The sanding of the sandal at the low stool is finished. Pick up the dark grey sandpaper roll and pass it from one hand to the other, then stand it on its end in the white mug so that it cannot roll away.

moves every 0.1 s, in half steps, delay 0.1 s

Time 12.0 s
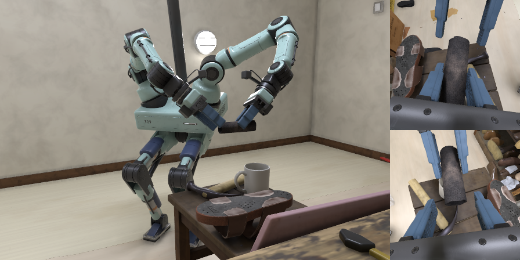C512 R516542487574567496522469407064e446475554 L530543490436568462478530593039e583463574

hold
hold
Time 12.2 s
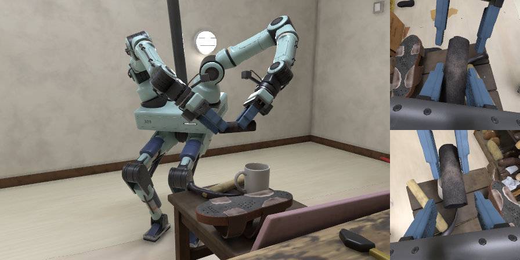C512 R518545487575566496522469408064e447477553 L530543490436568462478530593039e583463574

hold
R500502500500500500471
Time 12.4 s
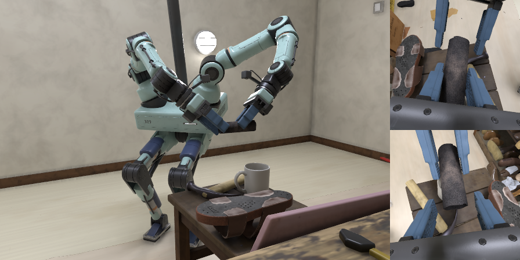C512 R518545487575566495522469408064e447477553 L530543490436568462478530593039e583463574

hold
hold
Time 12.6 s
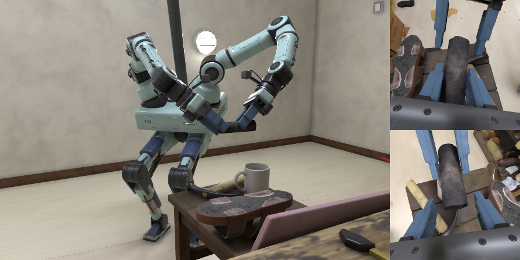C512 R518545487575566495522469408040e447477553 L530543490436568463478530593039e584463574

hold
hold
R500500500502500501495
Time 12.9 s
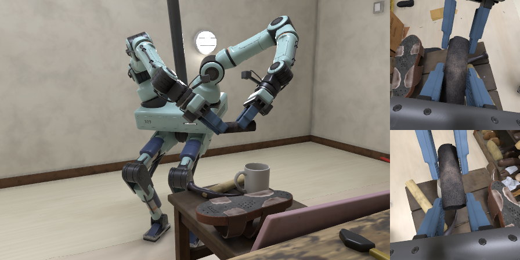C512 R518545487575566495522469407038e447477553 L530543490436568463478530593038e583463574

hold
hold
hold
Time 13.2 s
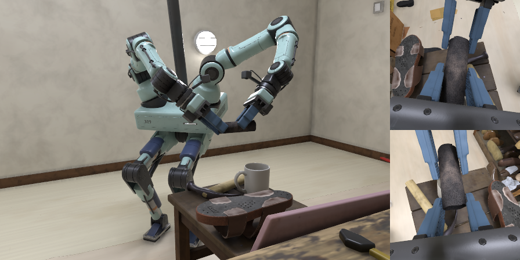C512 R518545487575566496522469407038e447477553 L530543490436568463478530593038e583463573

hold
L500500500500500500527
hold
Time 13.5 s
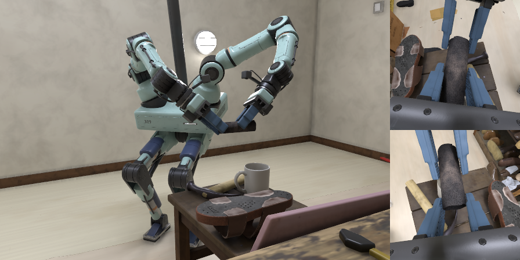C512 R518545487575566496522469407038e447477553 L530543490436568463478530593038e583463573

hold
hold
